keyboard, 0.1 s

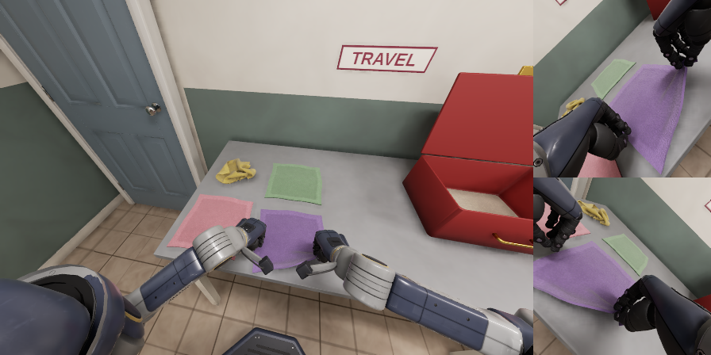R 157 535 237, 0 100 8, -3 -8 100, 0, tips 14 39 125, 22 53 126, 5 52 125, -12 47 122, -27 49 110. L -29 541 273, 4 100 7, -47 8 -88, 0, tips 12 -40 121, 23 -49 125, 3 -52 125, -13 -52 122, -28 -54 110. Base. Head 12 43. Camera 1406, 0 68 73, 100 0 0

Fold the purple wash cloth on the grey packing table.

L> d1 f2 s3 z30 thumb 0 6 0 index 0 -7 0 middle 1 -4 0 ring 0 -7 0 little 1 -4 0
